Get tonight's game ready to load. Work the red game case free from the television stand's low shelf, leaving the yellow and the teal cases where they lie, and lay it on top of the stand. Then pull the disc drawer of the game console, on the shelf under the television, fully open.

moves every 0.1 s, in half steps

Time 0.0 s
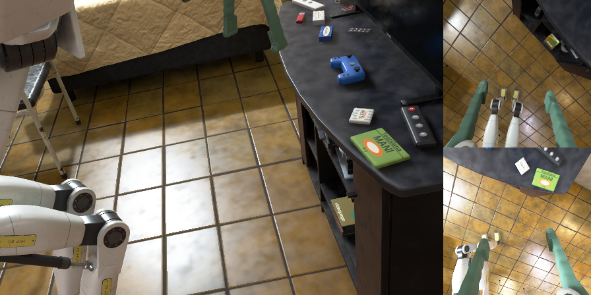C536 R499604471500600500565500424124e455510413 L447611582500600500565500424124e377528601

R500500500500500500460
R502508499502498499460
R502518499504492498460
R504536498507486497460
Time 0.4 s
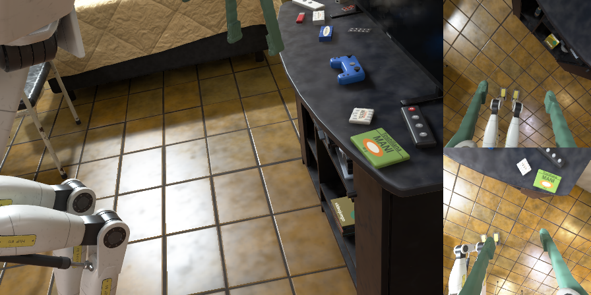C536 R500607471501600502568501427092e456511411 L447611582500600500565500424124e377528601

R506556499511480495469
R509570500514474491500
R507578501517472489500
R504580505516470488500
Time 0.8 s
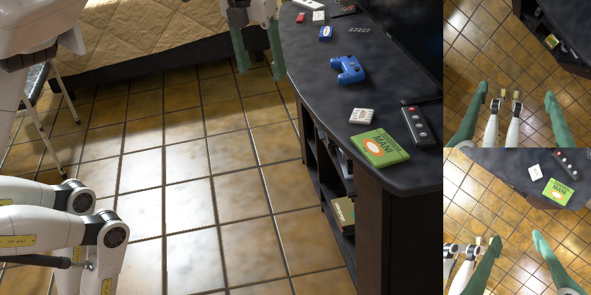C536 R501623471506599514582503442069e459524400 L447611582500600500565500424124e377528601

R503584507516470488500
R501586511515472486500
R501588515515472486500
R499590521515472484500
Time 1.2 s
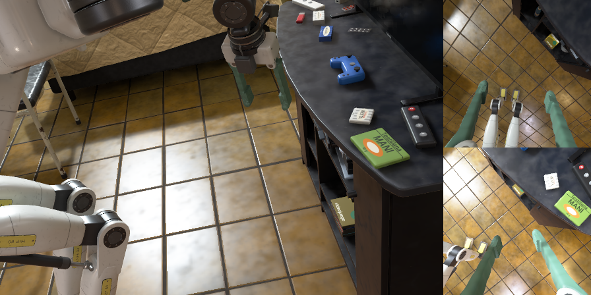C536 R501640473511596525591500460069e463543390 L447611582500600500565500424124e377528601

R497594526514472482500e510588471
R495594531514472482500e508580480
R493594537513474480500
R494594543515476480500
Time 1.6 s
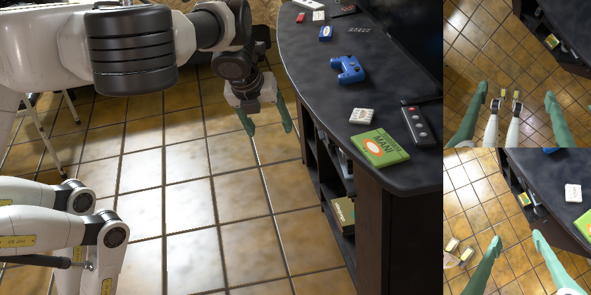C536 R500661480517591538597490480069e465562385 L447611582500600500565500424124e377528601

R495594545514478478500
R497592548511480477500
R498590552511482477500
R502588555510484475500
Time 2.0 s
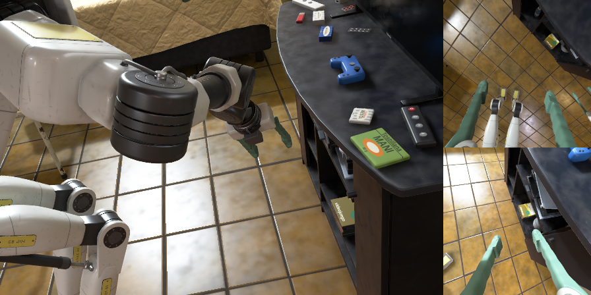C536 R500684492525583550596473495069e466586385 L447611582500600500565500424124e377528601

R507586556507484474500
R510582562507486472500
R516580565506488471500
R518578569502490472500
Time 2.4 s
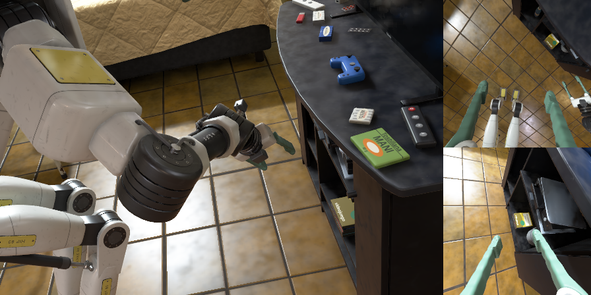C536 R502702507536575556589454505069e459616390 L447611582500600500565500424124e377528601

R521574572499492471500
R522568574499492470500
R521568574497494470500e469592573
R522564578494494470500
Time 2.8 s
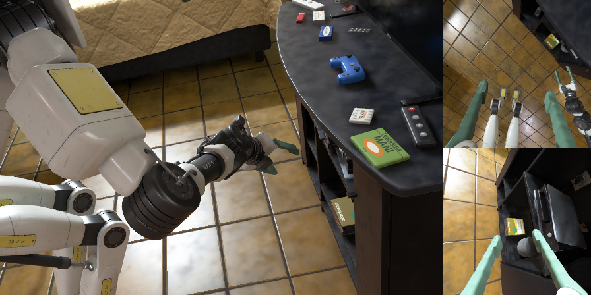C536 R506715521546568557578439510069e452639404 L447611582500600500565500424124e377528601

R523562580493496468500
R521560581491498467500
R520556582488498466500
R519552580486500467500
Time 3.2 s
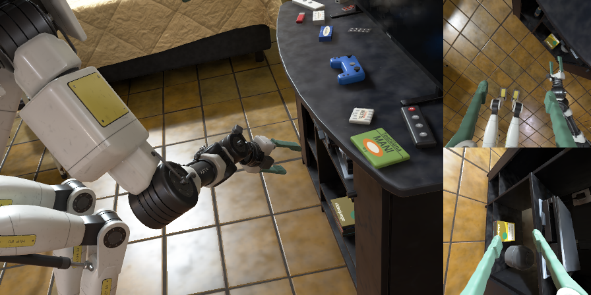C536 R510729539559560554561423519069e447655427 L447611582500600500565500424124e377528601

R517548576484502468500
R522544565484502472500
R533544549488502479500
R546546531494502487500
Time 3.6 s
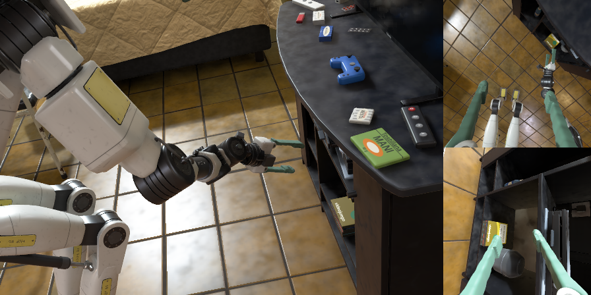C536 R515739554570553548545415527069e442662452 L447611582500600500565500424124e377528601

R557550517
R554544507499500498500
R539532503
R522518500
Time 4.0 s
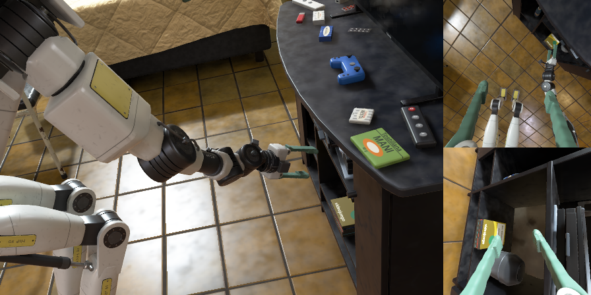C536 R527749557572551547542414528069e442660469 L447611582500600500565500424124e377528601

hold
hold
hold
hold
R499504498 L500504500
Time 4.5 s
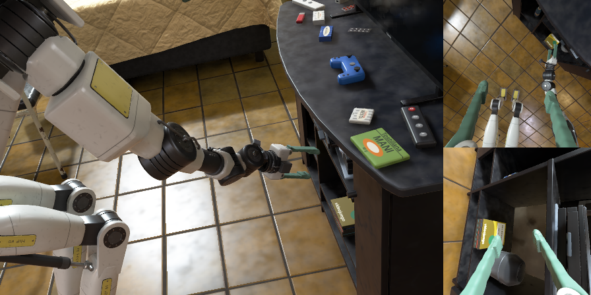C536 R527749557572551547543414528069e442660470 L447611582500600500565500424124e377528601

R499512498e502510499 L500510500e501510502
R500520500e503522496 L500518500e502520504
R500528500e499532494 L501528502e503528507
R500536500e499540494 L501536502e504534509
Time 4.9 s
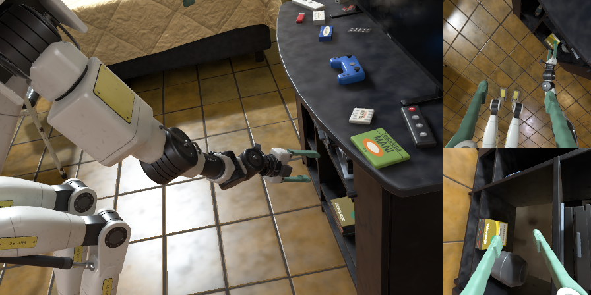C536 R527753557572551547543414528069e442664470 L447614582500600500565500424124e378532602

R497544499e500548496 L500544500e505540511
R499550498498500501500e498550501 L500550500e506546513
R502554499e496548506 L501552502498500501500e507548514
R500548500e500548500 L501546502e506544513
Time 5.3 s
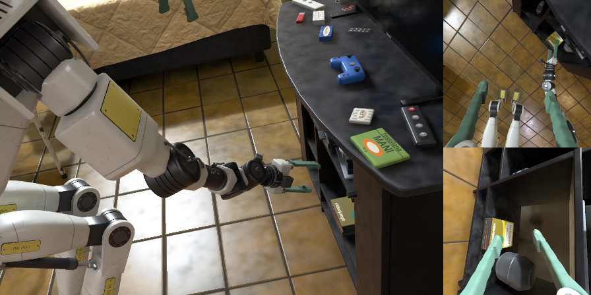C536 R527763556571552547543415529069e442675470 L447625582500600500565500424124e379542606

R500542500e505548491 L500540500e505540511
R500540500e506550488 L499538498e505540511
R500540500e504552489 L500542500e505542511
R500542500e504550489 L501542502e505540511
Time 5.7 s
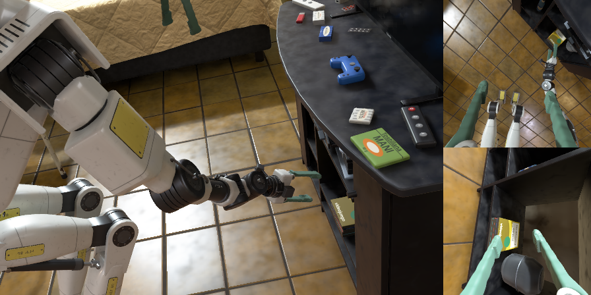C536 R527774556571552547543415529069e443686468 L447635582500600499565500424124e380551608

R500540500e504550489 L500540500e505540511
R498540501e504550489 L502544499e508544512
R500540500e504550489 L504548503e510546511
R502542499e505550491 L504556505499500503500e512552512
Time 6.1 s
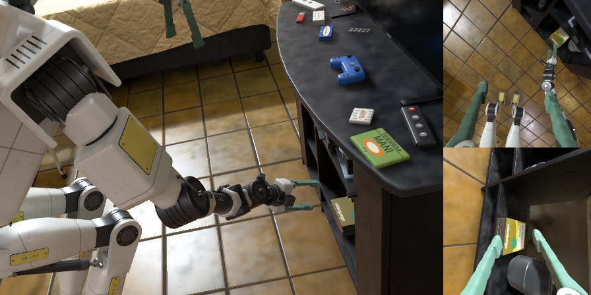C536 R527783556571552547544415529069e443697466 L447645582500600499565500424124e382561611

R502540499e504550489 L505558506497500504500e514556511
R500540500e502550490 L507562505497500504500e515558513
R499538503e503548492 L505560506497500504500e515556513
R501538502e504548494 L504560505497500504500e515556513
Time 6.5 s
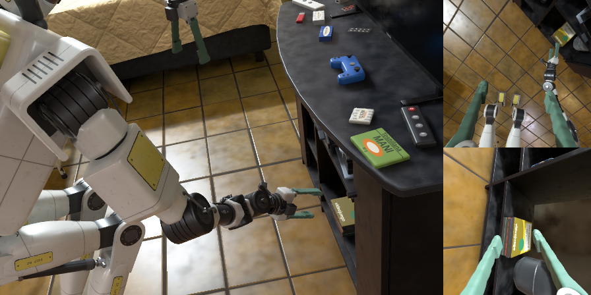C536 R527792556571552547544415529069e444708464 L449659583497600497565500424124e385573614

R502536499e505546491 L504554505497500504500e512552512
R500536500e503546492 L506552504e512550512
R501536502e502544495 L507552505498500501500e512548512
R501536502e503544496 L504550505496500502500e510548511
